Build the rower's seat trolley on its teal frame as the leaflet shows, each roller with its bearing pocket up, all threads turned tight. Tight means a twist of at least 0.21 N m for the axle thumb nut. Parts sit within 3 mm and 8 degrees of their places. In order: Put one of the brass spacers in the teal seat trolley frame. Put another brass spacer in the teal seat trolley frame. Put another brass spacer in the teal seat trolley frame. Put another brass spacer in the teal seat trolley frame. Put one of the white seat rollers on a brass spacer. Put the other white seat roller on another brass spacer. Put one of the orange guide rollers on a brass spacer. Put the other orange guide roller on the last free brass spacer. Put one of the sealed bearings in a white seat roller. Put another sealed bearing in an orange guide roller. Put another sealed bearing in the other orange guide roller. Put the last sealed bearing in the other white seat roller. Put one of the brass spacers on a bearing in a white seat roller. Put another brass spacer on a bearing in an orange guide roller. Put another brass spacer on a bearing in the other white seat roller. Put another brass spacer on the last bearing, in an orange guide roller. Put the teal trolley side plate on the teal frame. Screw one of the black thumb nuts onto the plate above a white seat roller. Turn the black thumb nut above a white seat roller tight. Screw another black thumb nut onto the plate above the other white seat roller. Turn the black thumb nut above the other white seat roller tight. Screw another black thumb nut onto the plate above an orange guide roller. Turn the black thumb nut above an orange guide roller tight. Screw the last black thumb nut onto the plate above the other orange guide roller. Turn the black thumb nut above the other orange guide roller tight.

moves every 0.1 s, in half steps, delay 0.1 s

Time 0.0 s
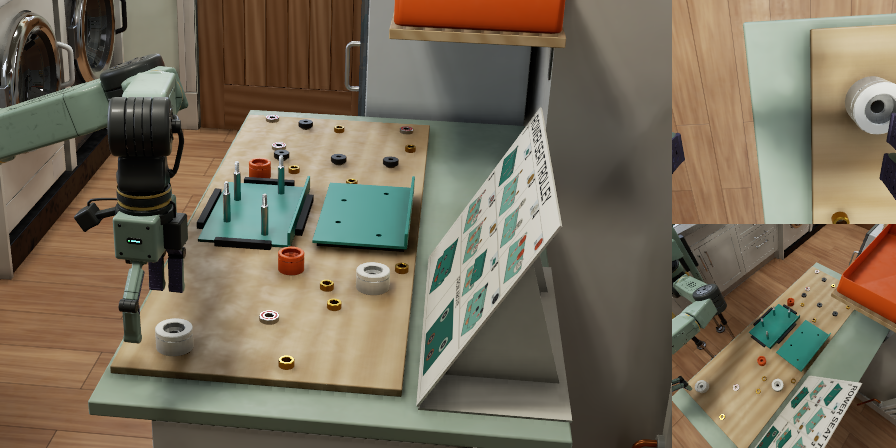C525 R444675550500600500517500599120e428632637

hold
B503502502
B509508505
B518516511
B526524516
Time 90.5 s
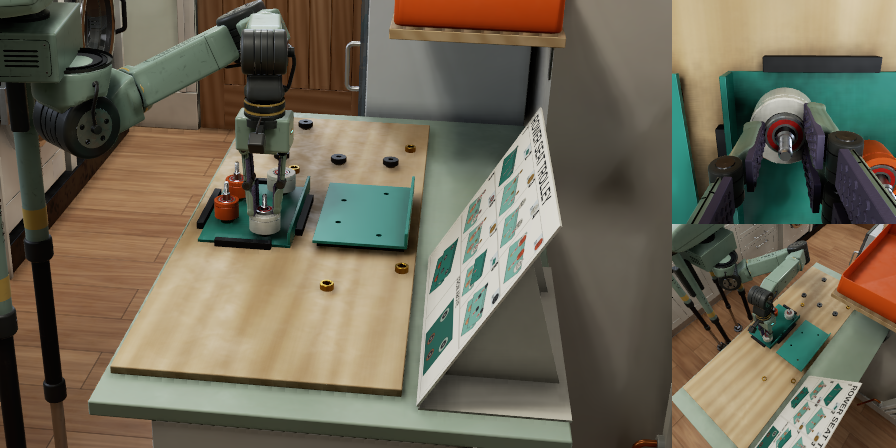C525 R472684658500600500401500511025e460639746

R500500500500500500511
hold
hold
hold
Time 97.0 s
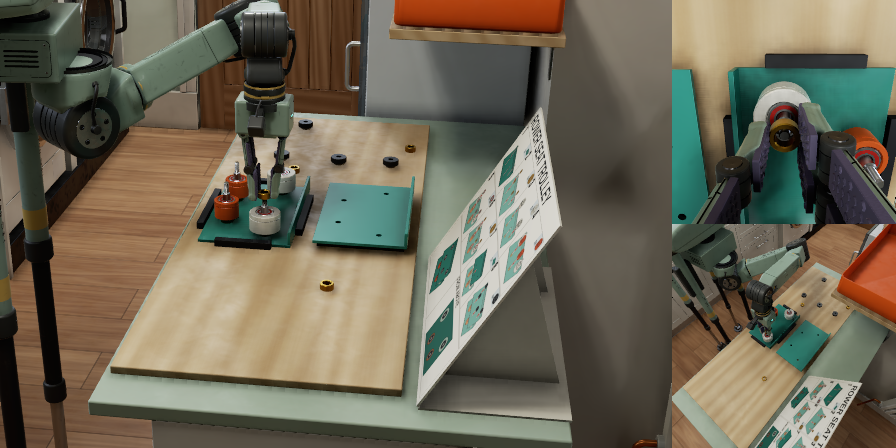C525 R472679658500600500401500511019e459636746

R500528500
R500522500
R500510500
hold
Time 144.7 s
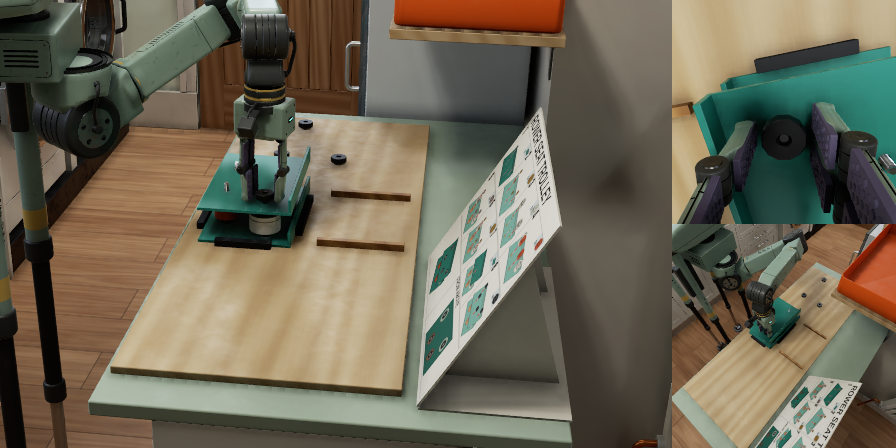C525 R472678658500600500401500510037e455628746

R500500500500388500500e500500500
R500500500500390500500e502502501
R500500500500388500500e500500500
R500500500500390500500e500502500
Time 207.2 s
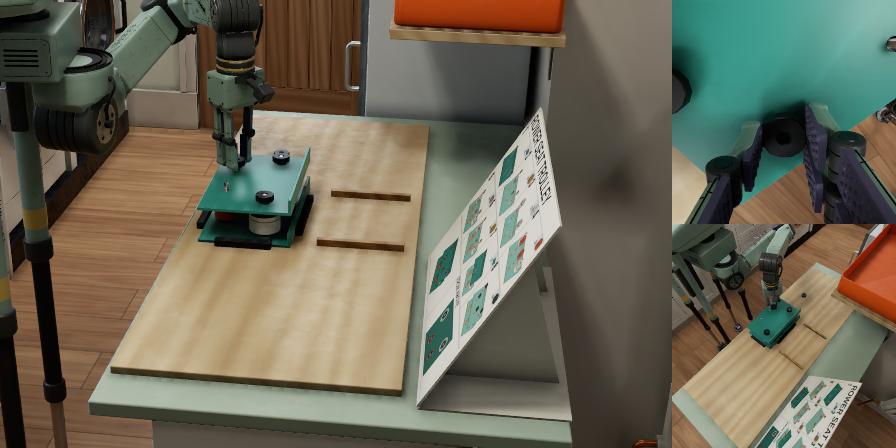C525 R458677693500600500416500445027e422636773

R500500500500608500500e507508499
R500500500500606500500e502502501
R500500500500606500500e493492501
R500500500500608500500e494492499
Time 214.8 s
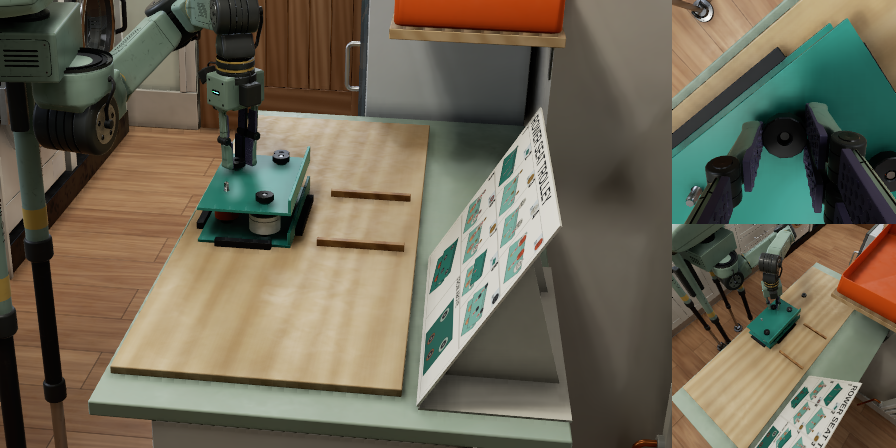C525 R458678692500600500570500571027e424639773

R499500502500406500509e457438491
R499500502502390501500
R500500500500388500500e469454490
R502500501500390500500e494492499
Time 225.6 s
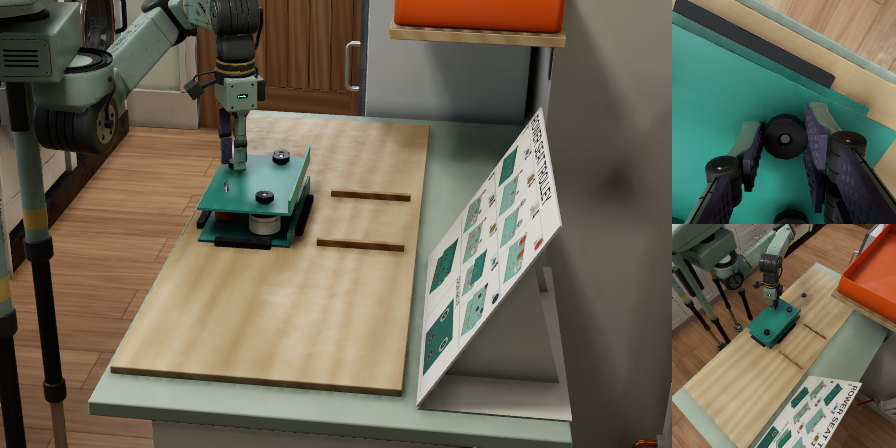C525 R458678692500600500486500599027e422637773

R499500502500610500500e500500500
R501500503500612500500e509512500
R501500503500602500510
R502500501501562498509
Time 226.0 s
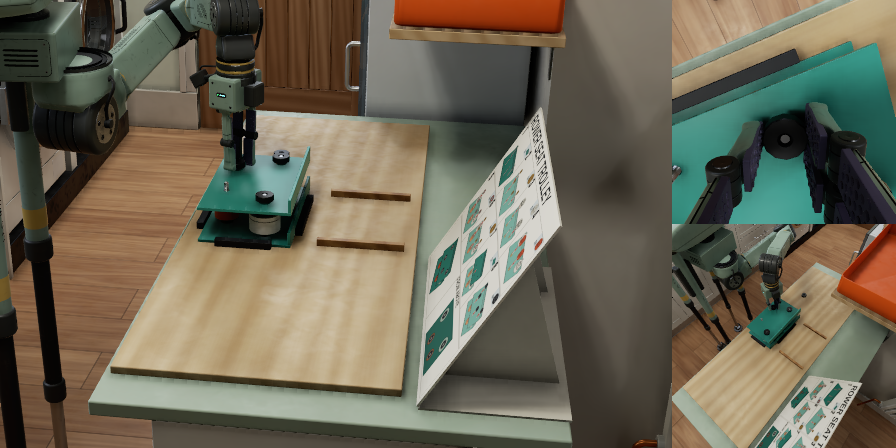C525 R458678693500600500563500578028e425641773

R502500501501512498500
R500500500500456500500e478468500
R498500499500412500500
R500500500500392500500e451430494
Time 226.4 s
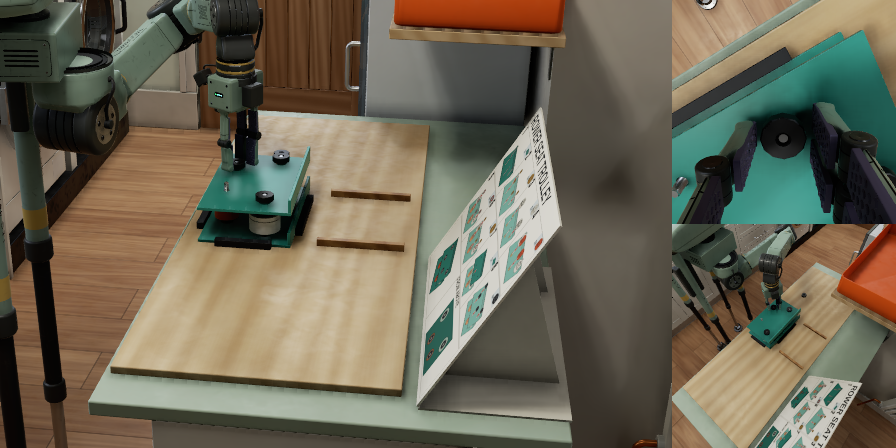C525 R458678693500600500542500591037e422637773

R500500500500388500500
R500498500500390500500e472460494
R500498500498390499500e491494500
R500500500498390499500e498504504
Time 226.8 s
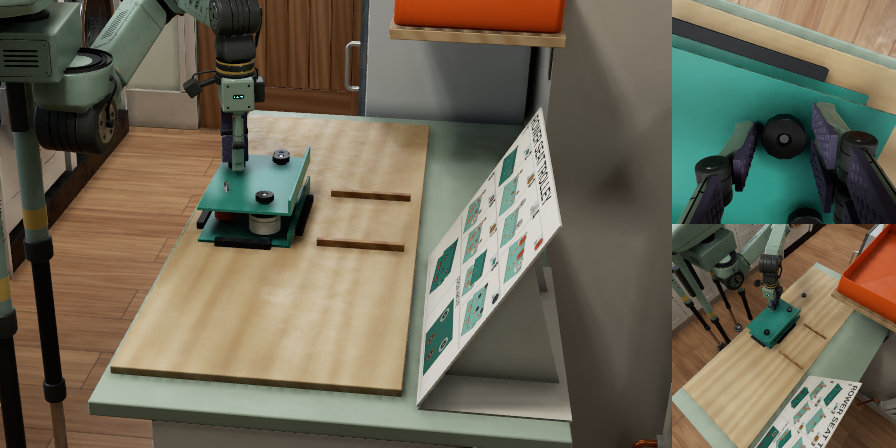C525 R458678692500600500461500592037e416627772

R499500502500388500500e496496500
R500500500500390500500e498498499
R500500500500392500500e500502500
R500500500500390500500e502504501
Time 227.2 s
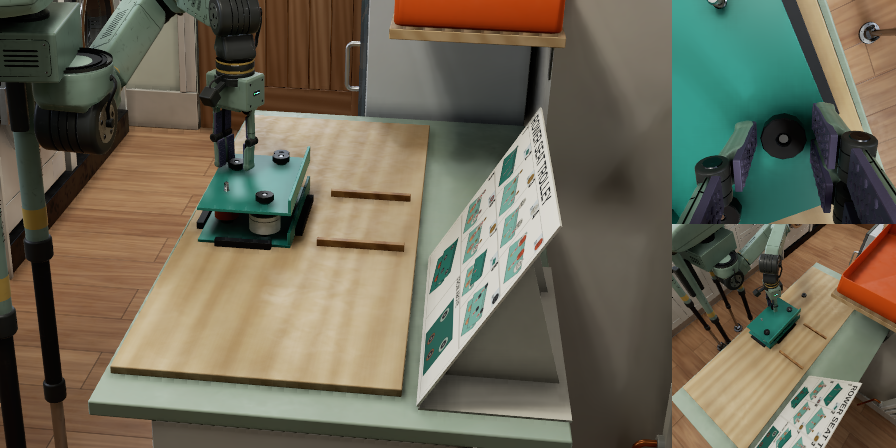C525 R458678693500600500405500532037e416627771

R500500500500390500500e499500502
R500500500500388500500e502504501
R500500500500390500500e500500500
R500500500500390500500e500500500
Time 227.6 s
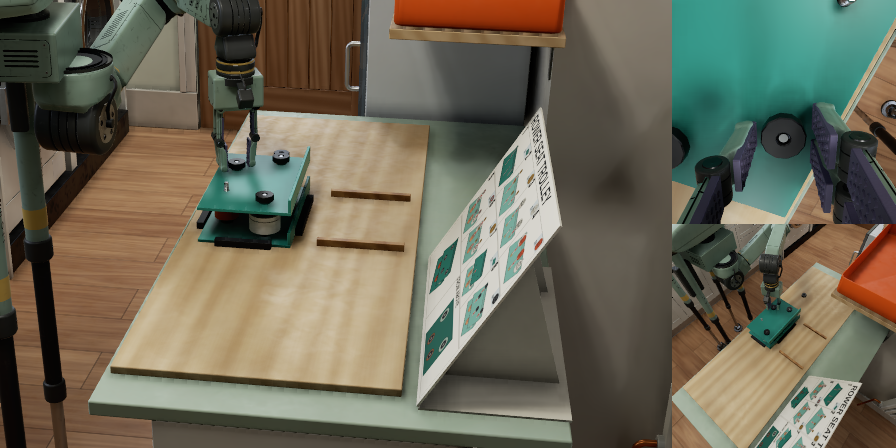C525 R458678693500600500413500452037e416627772

R500500500500390500500e500500500
R500500500500390500500e502502501
R500500500500390500500e500500500
R500500500500390500500e502504501
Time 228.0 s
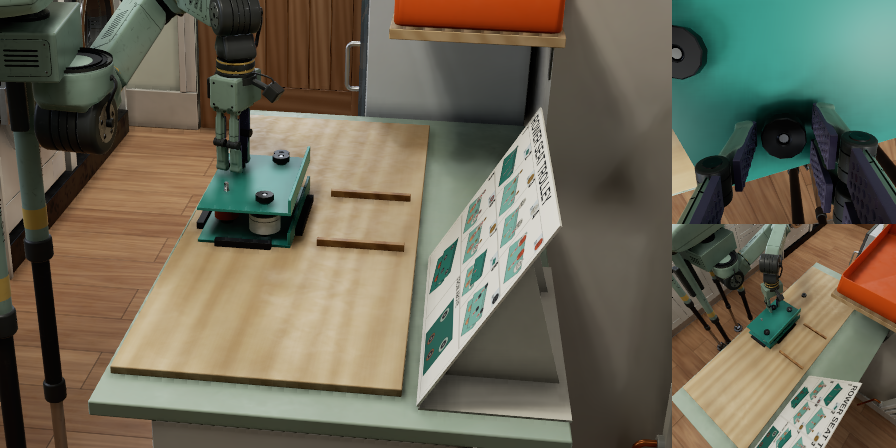C525 R458678693500600500477500403037e416627772

R500500500500390500500e500502500
R500500500500390500500e496494498
R500500500500390500500e498496499
R500500500500390500500e504504500
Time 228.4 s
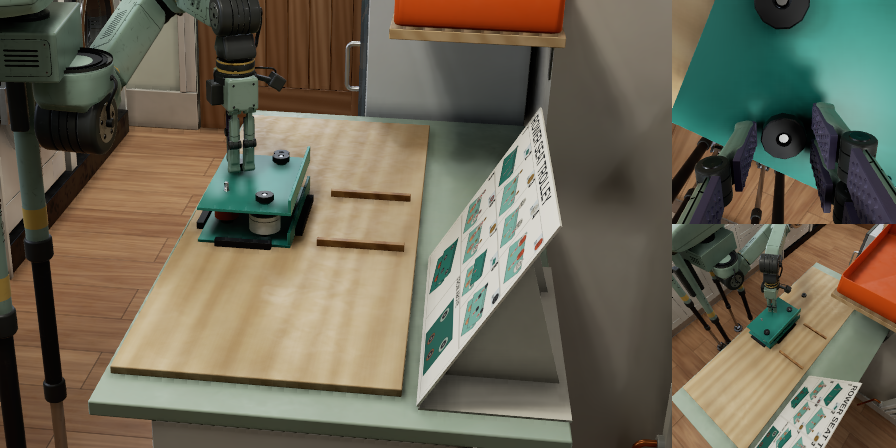C525 R458678693500600500557500418037e415627772

R500500500500398500500e501500498
R500500500500436500500e499498497
R500500500500478500500
hold
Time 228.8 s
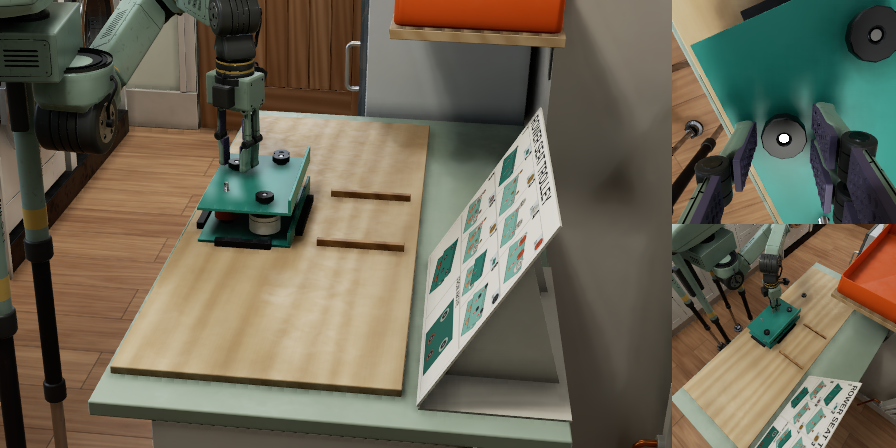C525 R458678693500600500589500454037e415627772

hold
hold
R500500500500544500482
R500500500500590500500
R500500500500606500500
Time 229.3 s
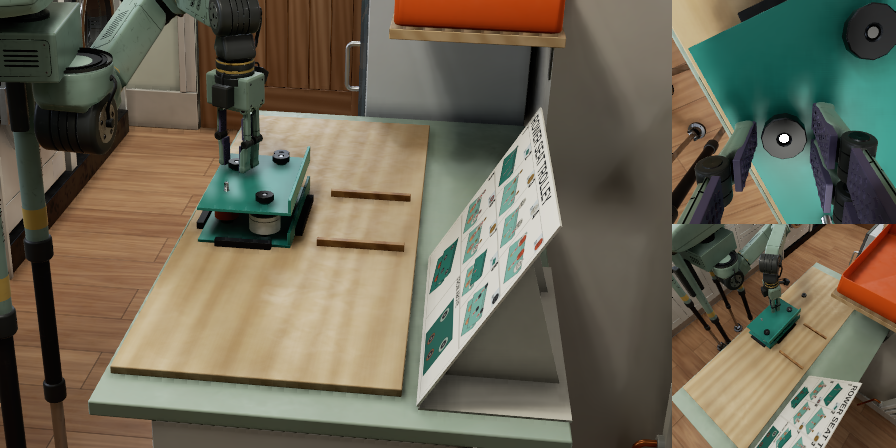C525 R458678693500600500576500436033e419633773

R500500500502608501500e523528503
R500500500500610500500e504504500
R500500500500608500500e496494500
R498500499500610500500e498498499
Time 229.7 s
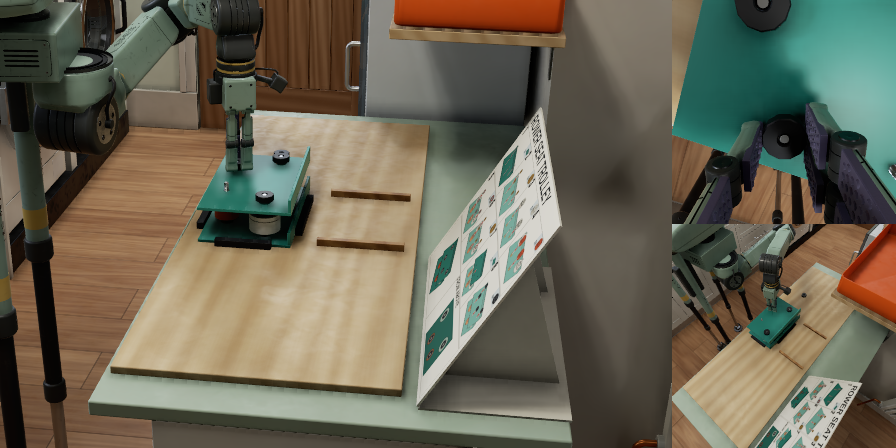C525 R458678693500600500495500400027e422636773

R498500499500608500500e502504501
R498500499500606500500e504506502
R500500500500608500500e503502499
R499500502500606500500e498500499
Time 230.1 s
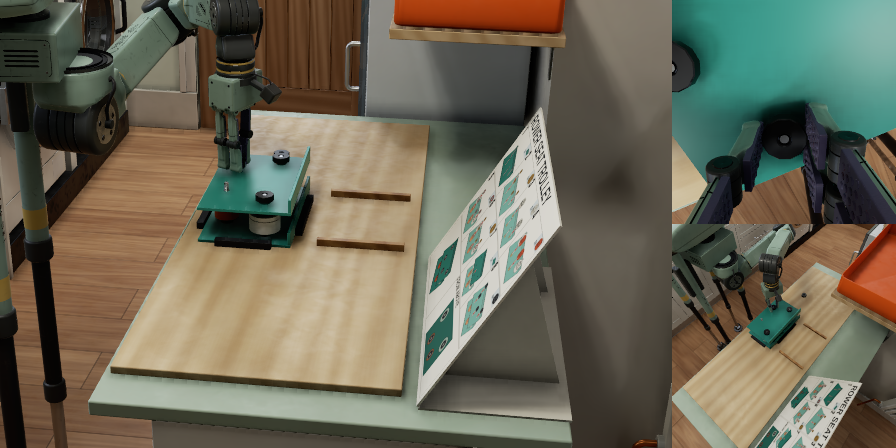C525 R458678693500600500432500427027e423637773

R499500502500608500500e501502498
R499502502500610500500e504504497
R499502502500608500500e498498499
R499500502502608501500e494488499
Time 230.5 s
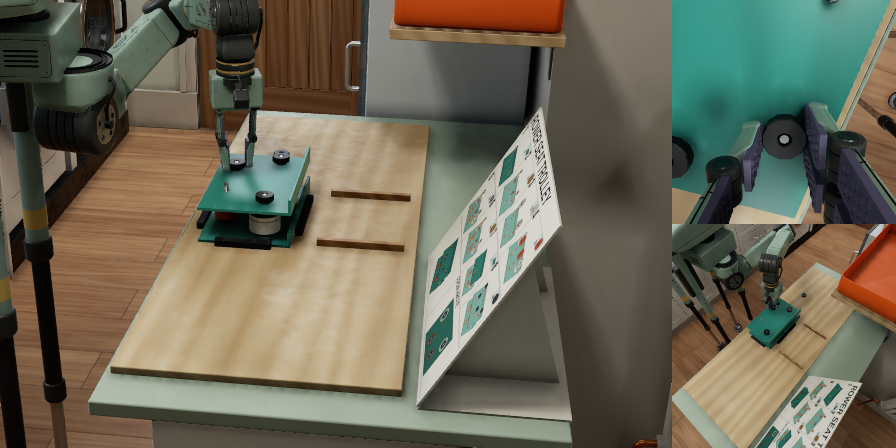C525 R458678692500600500400500500027e422637773

R499500502502608501500e496490498
R499500502500608500500e500502500
R499500502500604500500e504508500
R499500502500586500500e503504499
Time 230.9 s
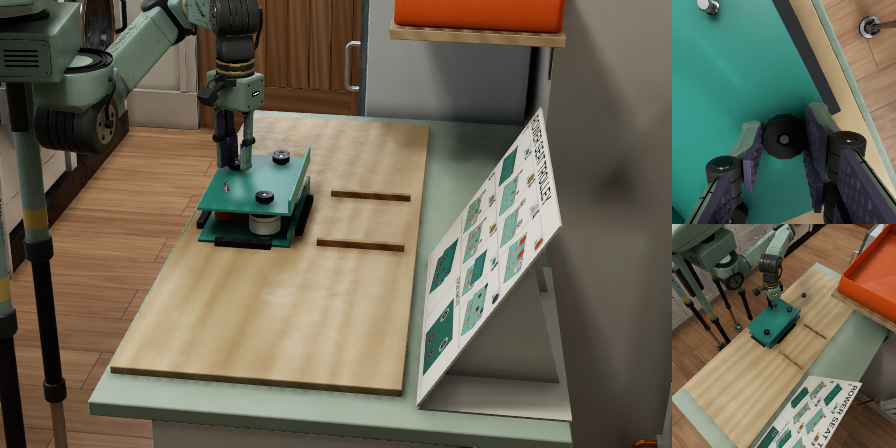C525 R458678692500600500431500573027e422637773

R501500503500564500500e496494500
R502500501500556500500e503502499
R502500501500554500500e503502499
R502500501500554500500e498498499
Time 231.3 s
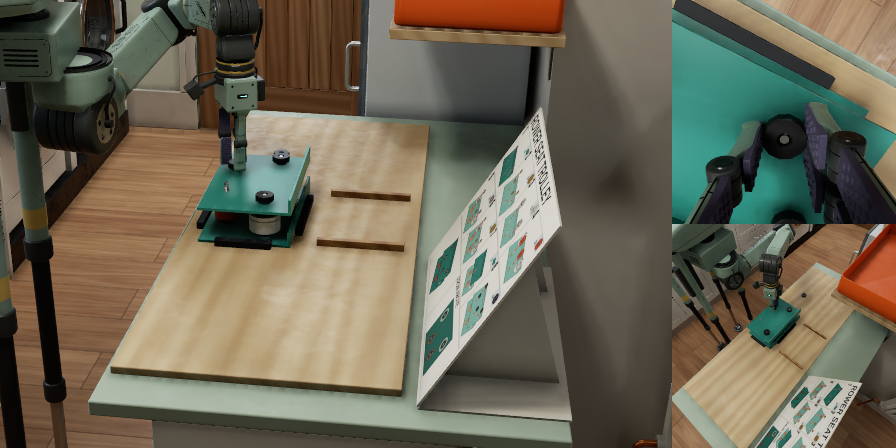C525 R458678693500600500474500597027e423638773

R502500501501554498500e503504499
R502500501501554498500e501498498
R502500501500554500500e498494499
R502500501500554500500e494490499
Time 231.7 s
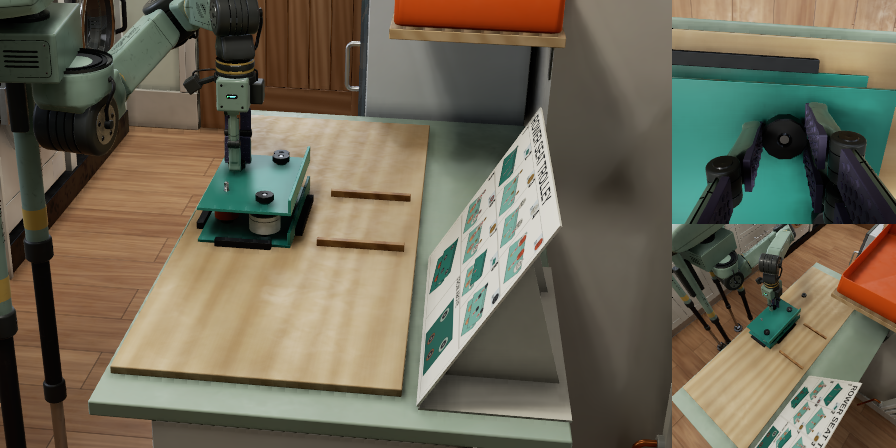C525 R458678693500600500515500599027e422637773

R502500501500552500500e496494500
R502500501500540500500
R500500500500484500500e500500500
hold
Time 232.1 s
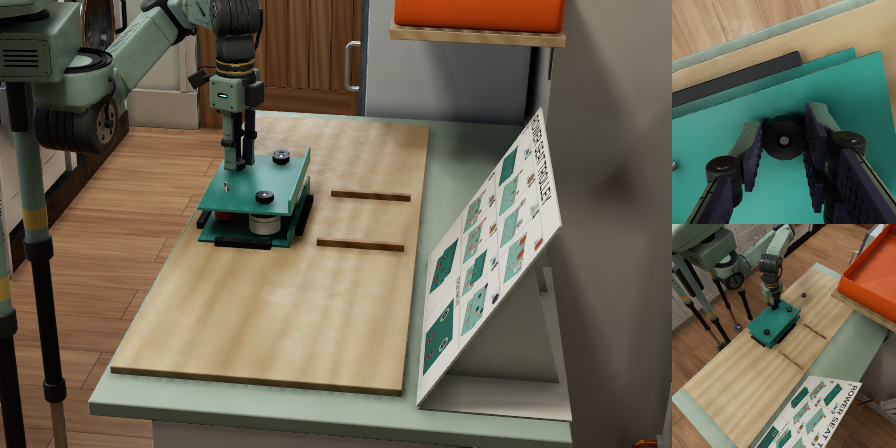C525 R458678693499600500543500590027e422637773

hold
hold
hold
R501500498500510500500
R501498498500522500500
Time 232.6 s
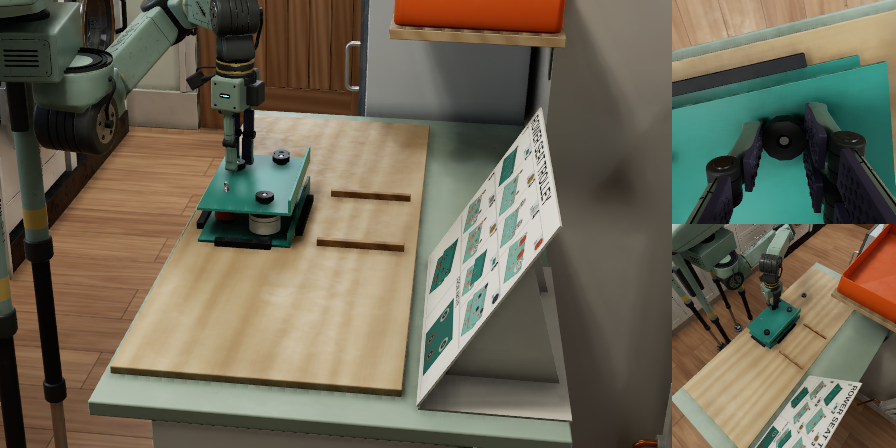C525 R458678693499600500533500594027e422637773

R501498498500528500500
R501498498500528500500e501502503
R501498498500518500500
hold
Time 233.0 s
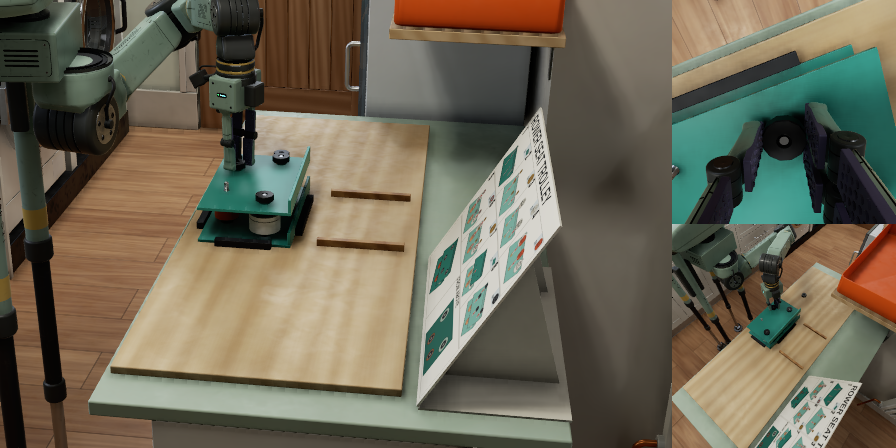C525 R458678693499600500549500587027e423638773

hold
R500500500500500500500
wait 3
R501500498500500500511
R503496499498500499519
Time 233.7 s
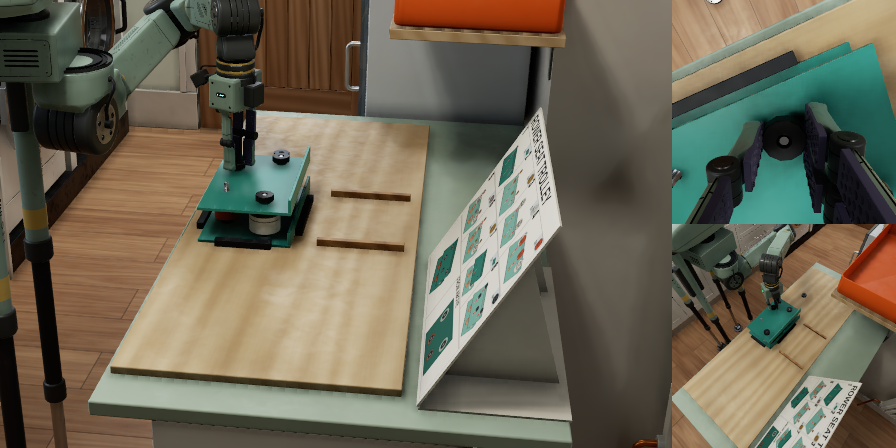C525 R458678693499600500550500587027e423638773

R503480504498496499500
R502466513500486500500
R505468521500466500500
R508480527500446500500
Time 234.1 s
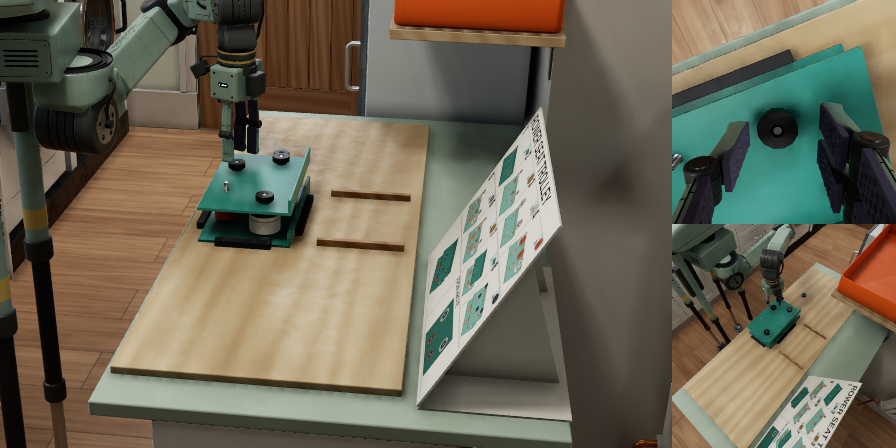C525 R459673695499600499538501592046e420635773

R512492533500436500500e448468504
R513498536500432500500e444468502
R511500535500436500500e450474501
R512502533500434500500e454474498
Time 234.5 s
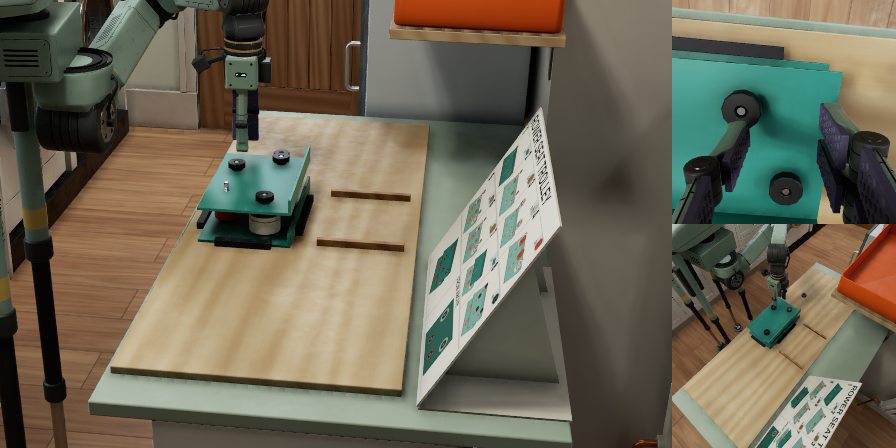C525 R461672703500600499490501599046e409629774

R512502533500434500500e454472496
R511504535500434500500e470494502
R511506535501436498500e481510506
R512508533500436500500
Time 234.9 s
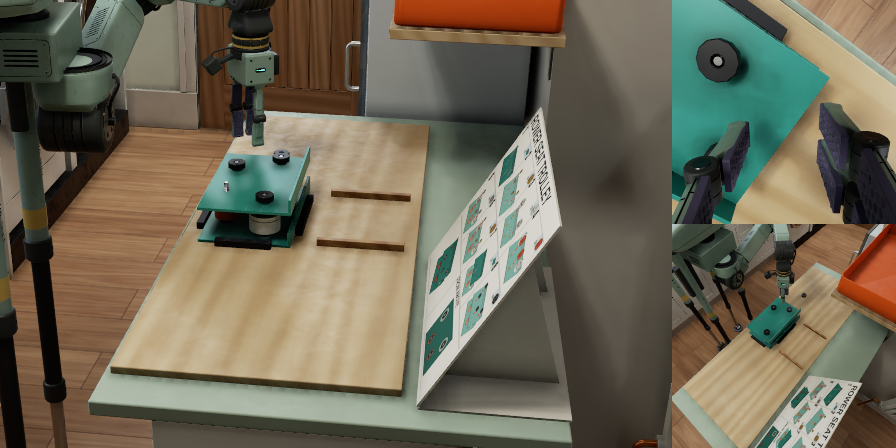C525 R464673710500600499443501582046e402627775

R512508533500436500500e480502503
R511508535500434500500e484508505
R510508532500436500500e481500501
R512508533500432500500e484502501
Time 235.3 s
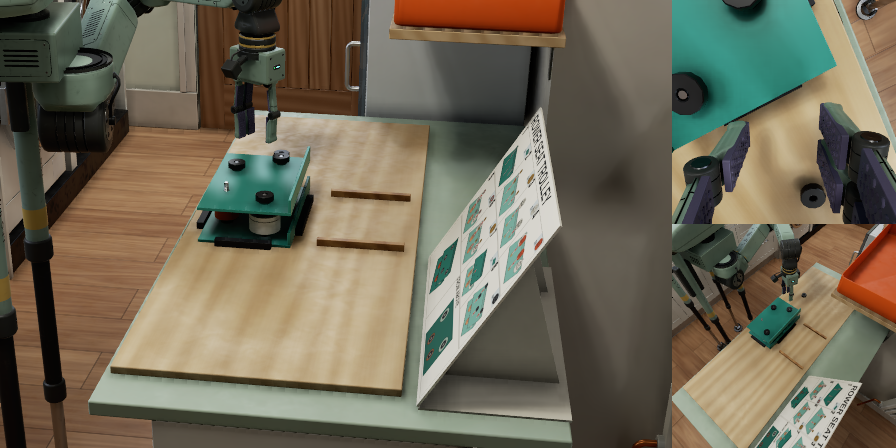C525 R467675717500600498411501545046e397627775

R510510532502434501500e488508505
R510512532502436501500e486500501
R512510533501436498500e481490497
R512510533501434498500e489508503
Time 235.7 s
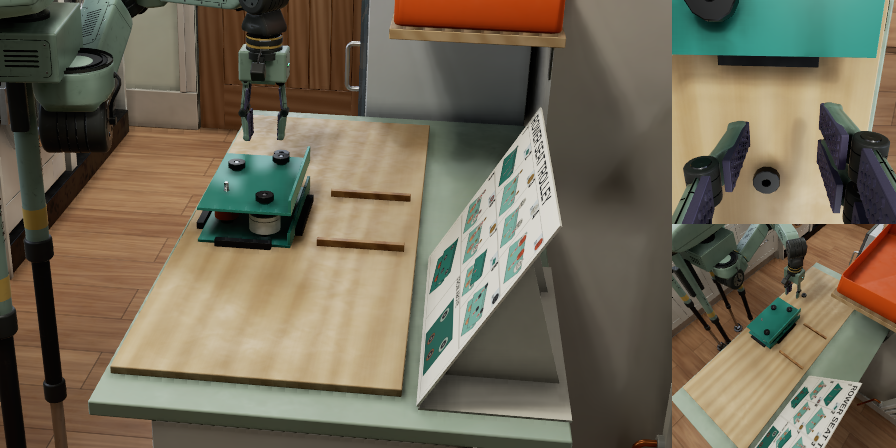C525 R469677725501600499400501497046e394627775

R510512532500434500500e493512505
R510514532500434500500e489500499
R510512532500434500500e494510503
R510512532500436500500e495510504
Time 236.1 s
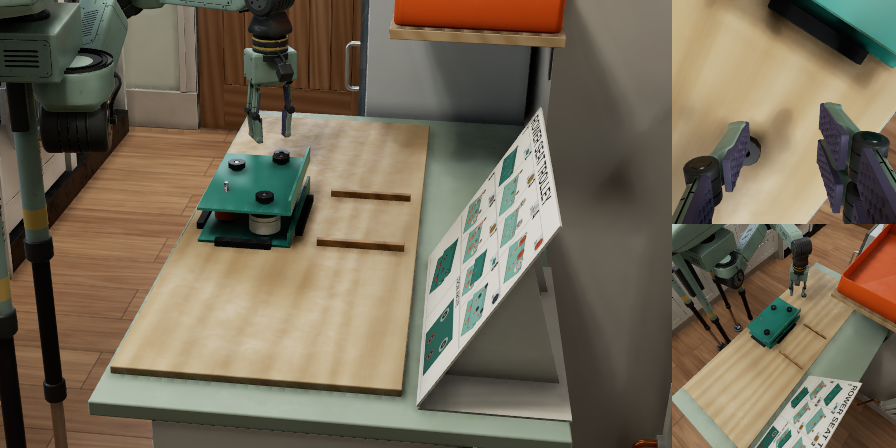C525 R471680732501600499414500448046e393630776

R512514533500436500500e492494498
R512512533500434500500e495502502
R510512532500434500500e499516506
R511514531500438500500e497506501
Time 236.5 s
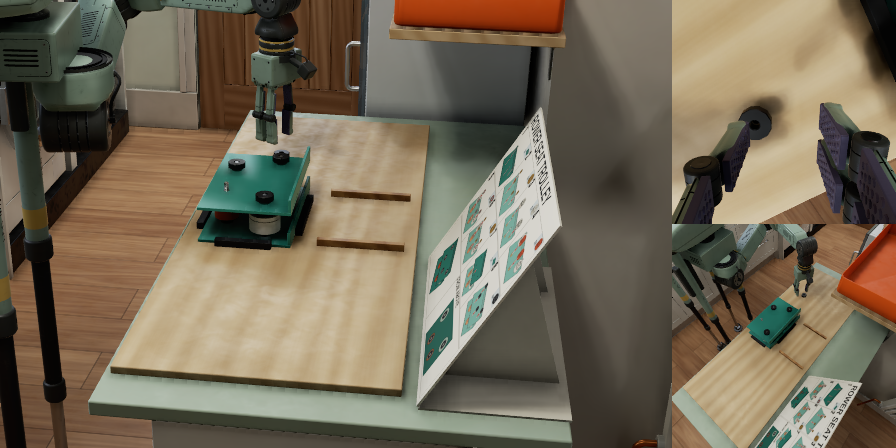C525 R474682739501600499449500414046e392631777

R508518527502444501500e495494497
R508522520502454501500
R505520512500472500500
R500514504
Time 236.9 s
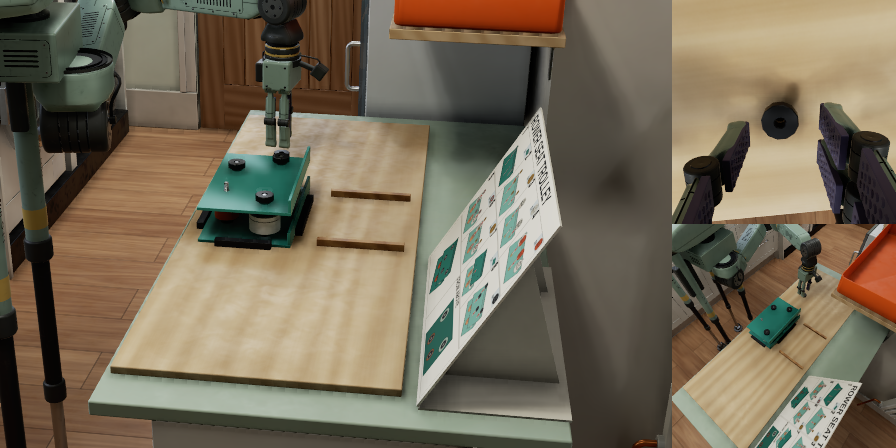C525 R476687744500600500480500402046e391630777

hold
R500502500
hold
hold
R500512500
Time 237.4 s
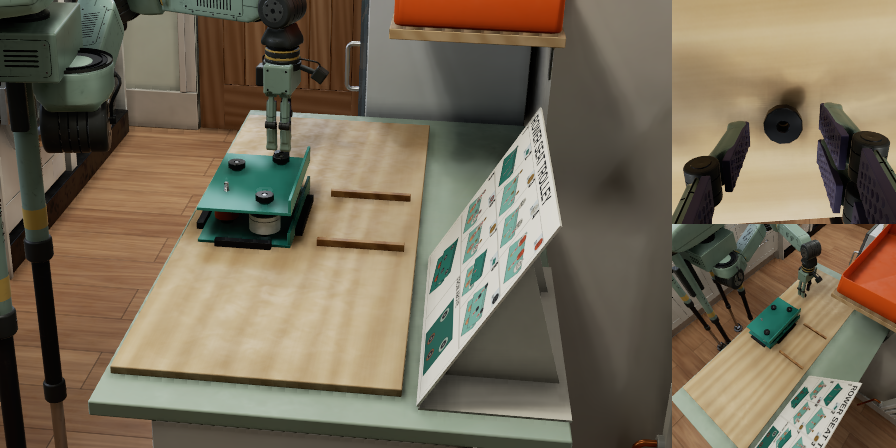C525 R475688744500600500481500402046e391631777

R500526500
R499528502
R497522501502500501473
R498512499
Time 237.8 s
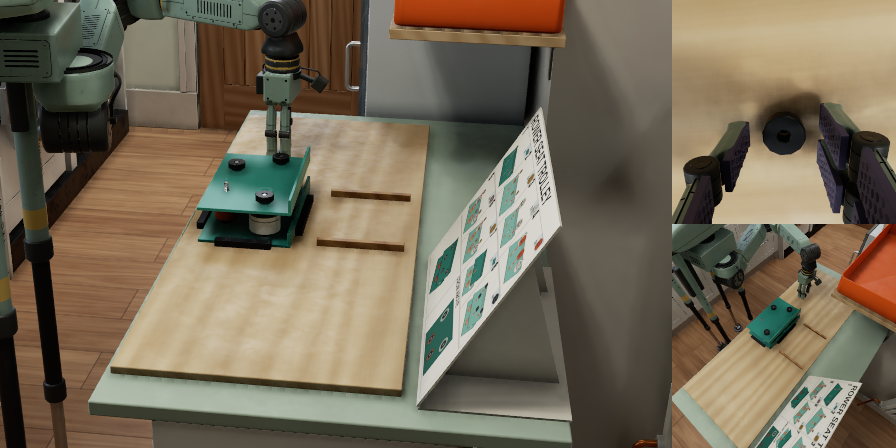C525 R475693744500600500480500402045e391633777

R500506500
hold
hold
hold
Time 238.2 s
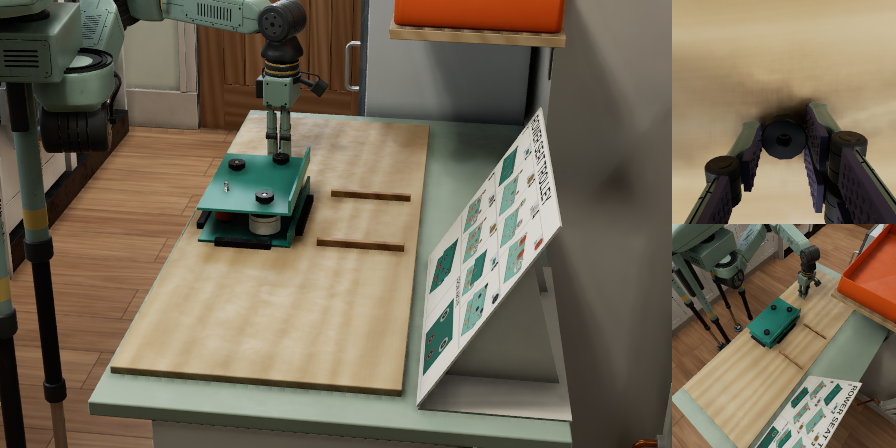C525 R475694744500600500480500402028e391633777

R499476493500498500500
R497452485500494500500
R489442460500478500500e506490497
R482446436500460500500e514490496
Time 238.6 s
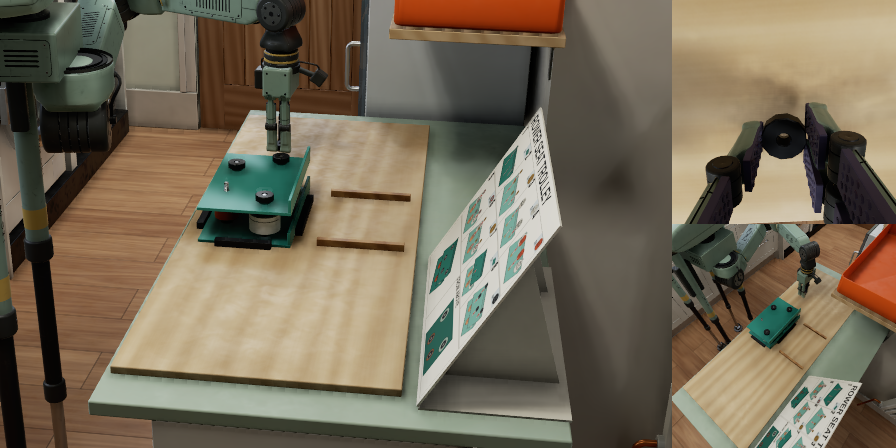C525 R474685740500600500488500401027e392630776

R481452420500452500500e522488496
R479454412499448502500e528476490
R476460413497450501500e536488492
R478464409497450501500e548500496
